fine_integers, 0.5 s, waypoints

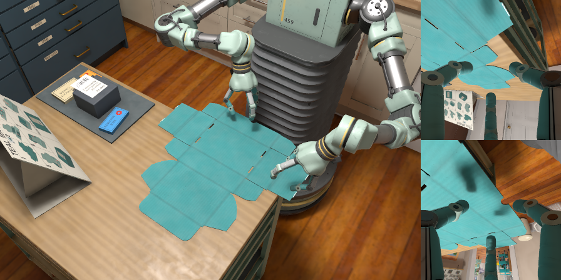R 389 -22 54, 21 30 -93, -45 87 18, 74, tips 0 -45 147, 39 22 147, -39 23 146. L 589 235 118, 25 -47 -85, 20 88 -43, 62, tips 0 39 147, 34 -20 147, -34 -19 147. Base. Camera 1214 442 1031, -51 -38 -77, -59 81 -1
38924,-2185,5417,-6323,27721,3569,7440,0,-4516,14656,3921,2246,14701,-3908,2282,14630,58942,23544,11755,2009,27556,-6737,6228,0,3935,14651,3408,-1952,14663,-3361,-1938,14688,0,0,0

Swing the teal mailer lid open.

38868,-2015,5410,-6179,27690,3683,7423,0,-4499,14655,3894,2242,14735,-3870,2320,14665,68814,21180,8706,-2612,23702,-13213,6271,0,3946,14707,3384,-1963,14693,-3384,-1963,14694,-11,3,-5
